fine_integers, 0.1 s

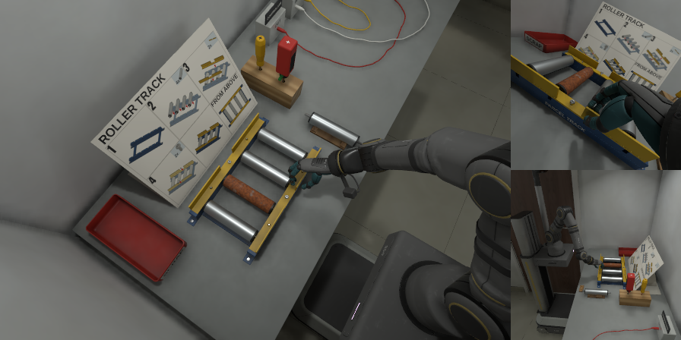R 432 -90 73, 6 37 -93, 99 7 9, 17, tips 13 26 104, 20 55 105, 6 56 105. Base. Camera 402 176 813, 19 -30 -94, -84 -54 0
43234,-8954,7288,-19499,-21382,-4701,1705,1282,2577,10382,1960,5503,10518,557,5581,10477,0,0,0

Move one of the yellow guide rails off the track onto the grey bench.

43304,-8782,6848,-19513,-21389,-4705,1907,1282,2270,10403,2060,5544,10521,557,5608,10579,-9,1,-1
